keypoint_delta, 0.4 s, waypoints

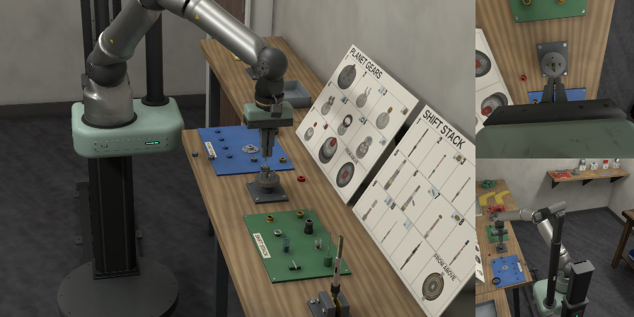R 92 766 1556, 0 100 0, -97 0 -23, 3. Base. Camera 865, 1 45 89, 100 -3 0

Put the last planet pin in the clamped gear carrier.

R501520495497499499506499501 B500500500
